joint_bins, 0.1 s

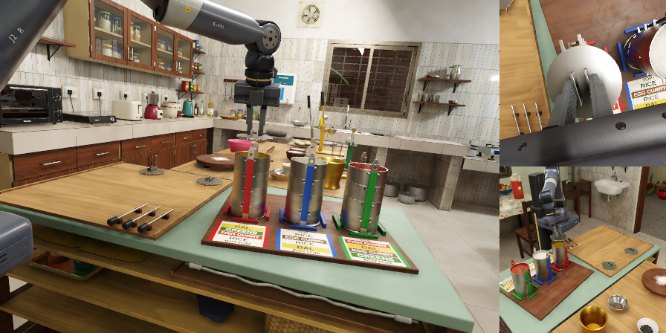R joints 55 47 48 12 76 -53, 450 -478 245, 26 -1 -96, -7 -100 0, 19. Torso joints 497. Base. Camera -318 -499 316, 98 3 -22, 5 -99 9

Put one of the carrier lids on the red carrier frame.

128 128 133 128 123 127 20 128 128 128 128
